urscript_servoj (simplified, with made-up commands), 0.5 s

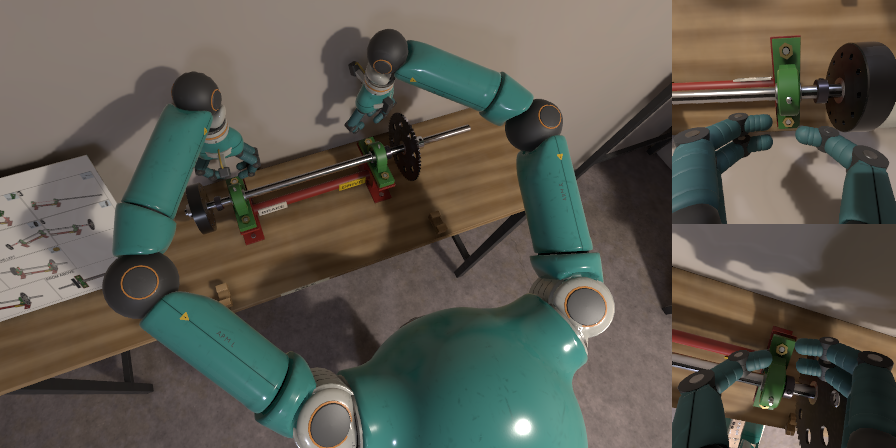R joints 136 46 -77 69 -82 97 -56, 627 -76 149, 17 0 -99, 32 -94 5, 23, tips 0 -21 130, 12 19 131, -12 20 131. L joints 145 69 -98 75 -65 97 118, 590 254 158, 0 -1 -100, 11 99 -1, 22, tips 0 20 129, 12 -19 130, -12 -18 130. Torso joints 333. Base. Camera 111 209 841, 39 -16 -91, -36 -93 1
right: servoj([2.3654, 0.8103, -1.3386, 1.2033, -1.4370, 1.6868, -0.9784])
right: rq_move(209)
right: set_thumb([0.000, -0.021, 0.130])
right: set_index([0.012, 0.019, 0.131])
right: set_middle([-0.012, 0.020, 0.131])
left: servoj([2.5301, 1.1968, -1.7154, 1.3021, -1.1343, 1.6876, 2.0674])
left: rq_move(211)
left: set_thumb([0.000, 0.020, 0.129])
left: set_index([0.012, -0.019, 0.130])
left: set_middle([-0.012, -0.018, 0.130])
set_torso([0.333])
set_base([0.000, 0.000, 0.0000])

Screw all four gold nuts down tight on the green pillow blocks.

right: set_index([0.012, 0.018, 0.130])
right: set_middle([-0.012, 0.019, 0.131])
left: servoj([2.5159, 1.1103, -1.7709, 1.1490, -1.1184, 1.6626, 2.6634])
left: rq_move(210)
left: set_index([0.012, -0.019, 0.131])
set_base([0.000, 0.000, 0.0001])
